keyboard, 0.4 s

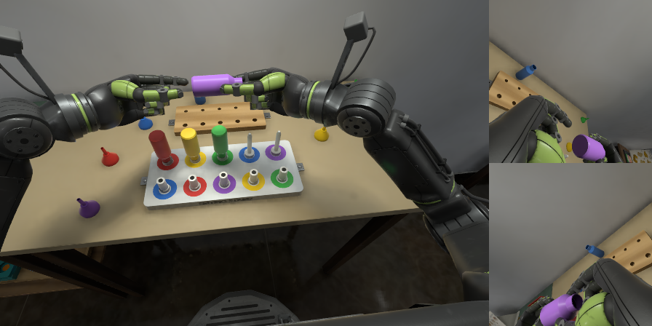R -27 247 358, -100 2 -4, -3 34 94, 18, tips 15 23 124, 15 66 125, 7 45 63, -10 43 56, -22 42 51. L -114 243 346, 99 0 10, 10 -34 -93, 37, tips 15 -11 124, 15 -82 125, 6 -43 74, -10 -41 66, -21 -39 59. Base. Camera 486, 0 80 60, 100 0 0

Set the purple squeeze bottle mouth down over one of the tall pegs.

R> x15 L> d17 f2 w2 l1 x9 thumb 0 -6 0 index 0 7 0
